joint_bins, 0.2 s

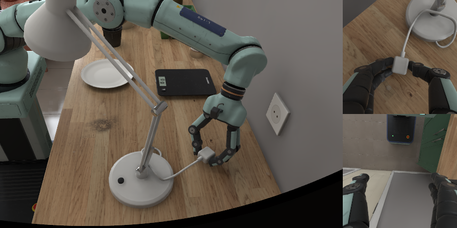R joints -43 33 -7 62 -54 121 -96, 532 15 371, 0 0 -100, 0 100 0, 152, tips 0 -92 177, 15 90 178, -15 90 178. L joints 61 45 -7 44 -9 96 -50, 438 818 33, 31 -26 -91, -64 -76 0, 33, tips 0 29 176, 15 -23 178, -15 -29 178. Torso joints 512. Camera 908 619 620, -73 13 -67, 12 99 7

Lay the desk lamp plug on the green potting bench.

128 128 128 127 128 128 128 255 128 128 128 128 128 128 128 128 128 127 112 126 156 141 105 147 30 128 128 128 128 128 128 128 128 128 128
